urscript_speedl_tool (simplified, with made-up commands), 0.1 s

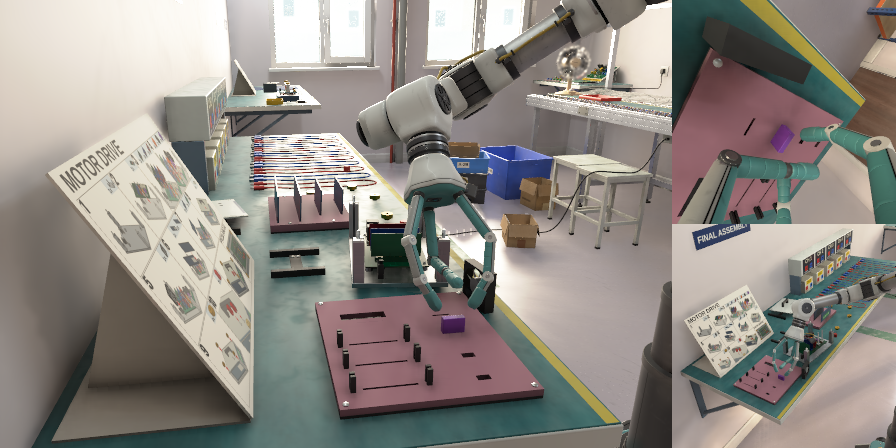R 144 315 614, 7 78 -62, 14 -62 -77, 46, tips 0 33 176, 24 14 200, -23 13 200. Base. Camera 361, 0 32 95, 100 1 0

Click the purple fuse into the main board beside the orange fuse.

speedl(in_tool([-0.002, 0.013, -0.015, 0.17, 0.05, -0.83]), a=5)
rq_move(189)
set_thumb([0.000, 0.000, 0.000])
set_index([0.000, 0.000, 0.000])
set_middle([0.000, 0.000, 0.000])
set_base([0.000, 0.000, 0.00])
